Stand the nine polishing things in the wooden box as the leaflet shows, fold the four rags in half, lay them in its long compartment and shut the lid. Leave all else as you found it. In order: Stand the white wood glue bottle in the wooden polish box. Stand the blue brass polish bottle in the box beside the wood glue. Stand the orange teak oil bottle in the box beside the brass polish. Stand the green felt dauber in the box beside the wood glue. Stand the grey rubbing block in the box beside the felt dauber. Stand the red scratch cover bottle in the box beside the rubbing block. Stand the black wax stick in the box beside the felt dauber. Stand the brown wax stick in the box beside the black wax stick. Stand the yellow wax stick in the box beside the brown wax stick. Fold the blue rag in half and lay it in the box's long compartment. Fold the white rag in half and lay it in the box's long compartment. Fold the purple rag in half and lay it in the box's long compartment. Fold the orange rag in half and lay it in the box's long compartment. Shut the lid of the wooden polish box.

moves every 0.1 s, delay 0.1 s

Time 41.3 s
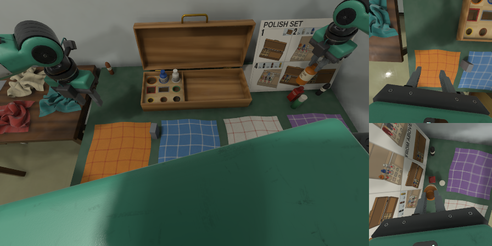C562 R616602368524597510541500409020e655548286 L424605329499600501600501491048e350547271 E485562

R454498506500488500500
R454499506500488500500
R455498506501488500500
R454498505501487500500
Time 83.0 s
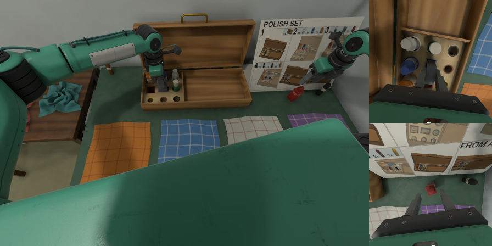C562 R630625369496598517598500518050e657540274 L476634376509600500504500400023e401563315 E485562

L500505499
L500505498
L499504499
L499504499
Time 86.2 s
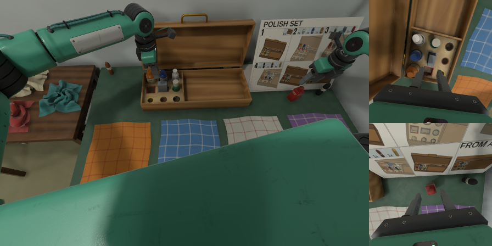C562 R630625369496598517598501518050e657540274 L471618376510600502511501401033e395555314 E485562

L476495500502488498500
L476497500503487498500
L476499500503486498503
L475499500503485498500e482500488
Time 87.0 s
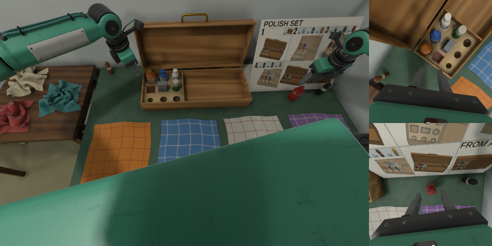C562 R630624369496598517598500518050e657540274 L449615377514598516554506416036e375554301 E485562

L475499500503483497503
L475499501503483498500
L475499502503483498500
L475499503503482497500
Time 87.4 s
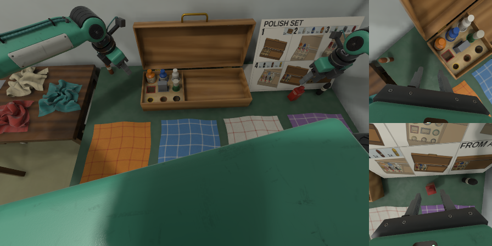C562 R630624369496598517598500518050e658540274 L440615378513596523572507431039e370555296 E485562

L475499504504482497503
L475498507504483497500
L476498509503484497500e494500493
L477499510503484498500e496499495
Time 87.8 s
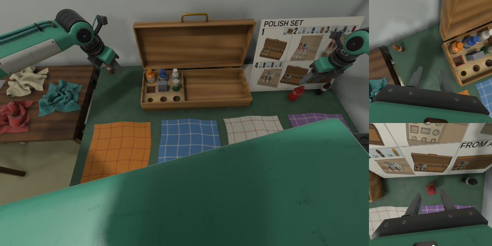C562 R630624369496598517598500518050e658540274 L427614382510594532590506456042e364556290 E485562

L479499512503484498500e499499499
L479499514503485498500
L480499516503486498503
L482499518503487498500
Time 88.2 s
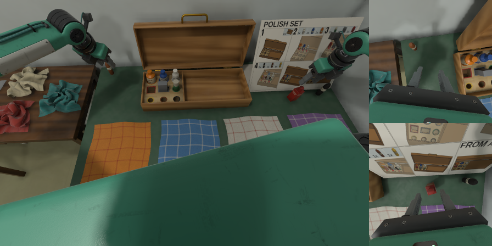C562 R630625369496598517598500518050e657540274 L418615388505593537598504479044e364556289 E485562

L484499519503487498500
L486499520502488498500
L487500520502490498500
L488501520502492499500
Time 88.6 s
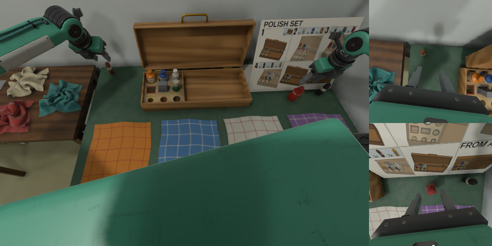C562 R630625369496598517598500518050e658540274 L412615397500591541600501497045e367558293 E485562

L488502520502494499500
L488505519
L489508518e513503512
L490512516
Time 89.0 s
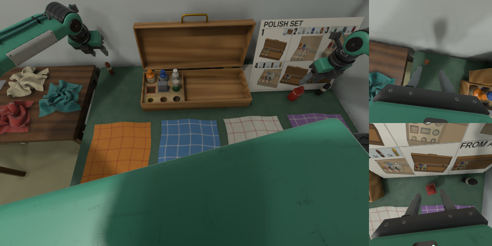C562 R630625369497598517598500518050e658540274 L407617406499591542600499504045e372560297 E485562

L493513512
L495515506
L497513502
L499510499
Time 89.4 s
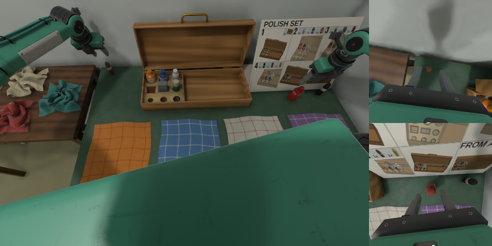C562 R630625369496598517598500518050e657540274 L404623411499591542600499504045e374562299 E485562

L500506499
hold
L499500498500499500500
hold
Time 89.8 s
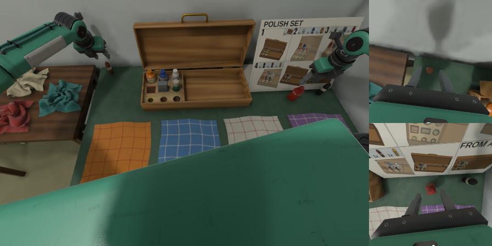C562 R630625369496598517598500518050e658540274 L404626411499591543600499504045e375564299 E485562

L499499499500500500500
L500499499
hold
hold
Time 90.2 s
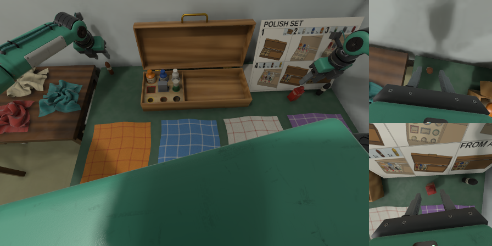C562 R630625369496598517598500518050e658540274 L404626411498591542600500505045e375564299 E485562

R499501499
R499503499500499500500
R500506498500498500500
R500509498500497500500
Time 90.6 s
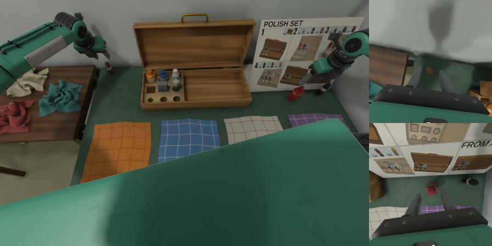C562 R630627369496598517598501519050e657541275 L404626411498591542600500505045e375564299 E485562

R499513498500496500500
R499515498500495499497
R500516498501495499500
R500515499501495500497
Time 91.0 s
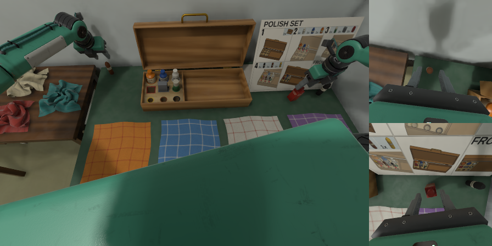C562 R630633368496599516597500525047e657542276 L404626411498591542600500505045e375564299 E485562

R500513499500495500500
R499511498500497500500
R499507498500498500500
R500504499
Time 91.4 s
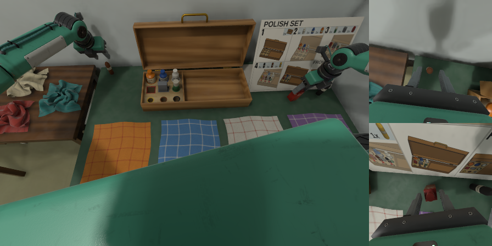C562 R630639368494598516595500531047e657543278 L404626411498591542600500505045e375564299 E485562

hold
hold
R499498499500500499460
R499499499500500499460
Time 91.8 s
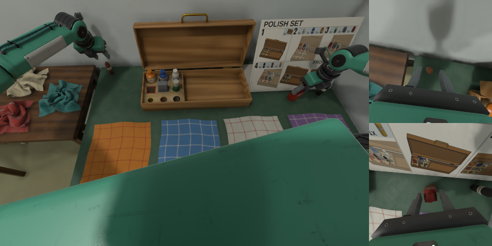C562 R630640368494599516595500531047e657544278 L404626411498591542600500505045e375564299 E485562

R499499499500500500461
hold
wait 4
R500500498
hold
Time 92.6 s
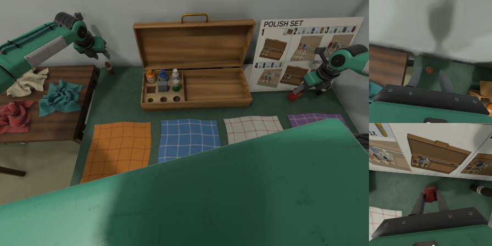C562 R630640368495599516595500531030e657544279 L404626411498591542600500505045e375564299 E485562

hold
R500495498
R500488498
R499479499
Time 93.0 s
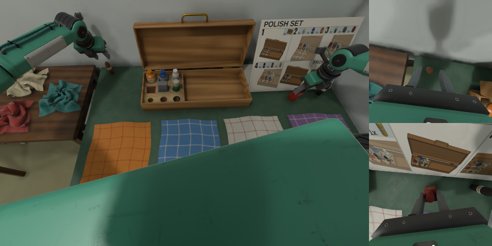C562 R630638368495599516595500531030e657543277 L404626411498591542600500505045e375564299 E485562

R499472499
R498464499
R496458499
R487458499
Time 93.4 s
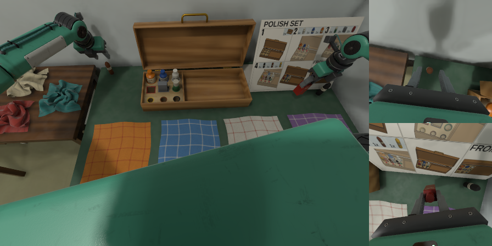C562 R630623368495599516595500531030e658539273 L404626411498591542600500505045e375564299 E485562

R476462500
R465474500
R458486501500501500500
R455493501
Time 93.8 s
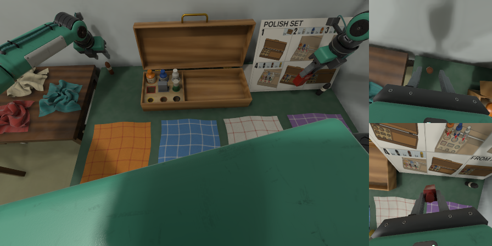C562 R616611369495599516595500531030e657541276 L404626411498591542600500505045e375564300 E485562

R453497501500502501500
R452499501500502501500
R453499501501502500500
R453499500501503500500
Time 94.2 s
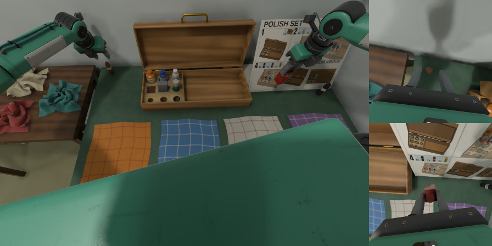C562 R598611369495599517596500528030e656546283 L404626411498591542600500505045e375564299 E485562

R453499500500503500500
R453499500500502500500e484520536
R453499501500502501500
R453498501500503501500
